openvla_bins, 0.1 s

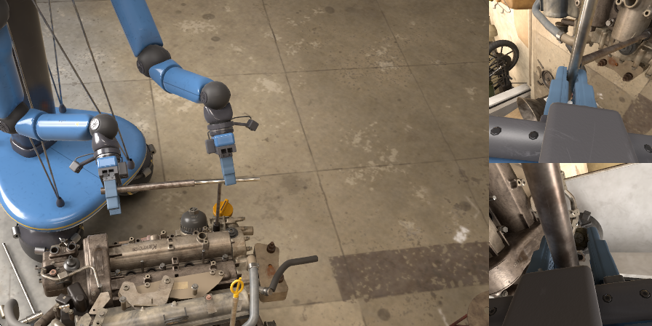R -331 113 1730, 19 93 -33, 7 -35 -94, 40. L -39 45 1783, 16 98 9, -15 -7 99, 10. Camera 2103, 8 -66 -75

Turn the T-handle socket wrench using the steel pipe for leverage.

125 132 126 127 129 130 109 128 128 128 128 128 128 0
